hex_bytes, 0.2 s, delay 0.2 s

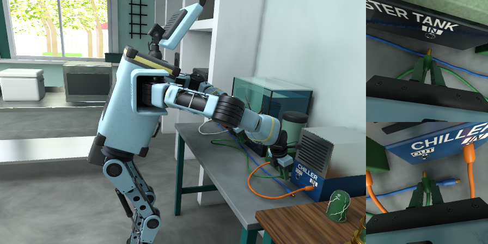R 489 559 1001, 38 92 10, 26 0 -97, 18. L 379 554 1387, 48 86 14, 27 1 -96, 18. Base. Camera 1415, 2 31 95, 100 -6 0

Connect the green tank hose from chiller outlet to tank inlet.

800800800800800800FED800800800800800800FF4800800800
